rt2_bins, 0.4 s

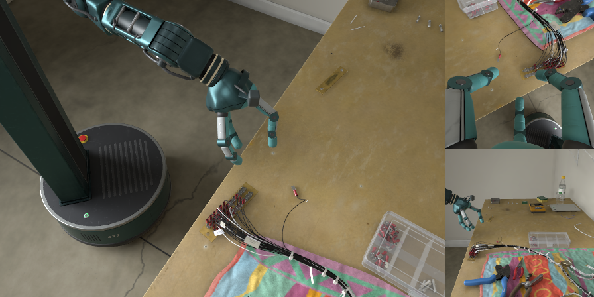R 442 -524 109, 18 -54 -82, -95 12 -28, 71, tips 0 -51 153, 35 20 153, -35 20 153. Camera 290 -931 731, 14 55 -82, 97 -24 0

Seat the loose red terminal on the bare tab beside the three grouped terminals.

0 128 128 128 128 128 128 200 128 142 127 117 121 127 139 121 127
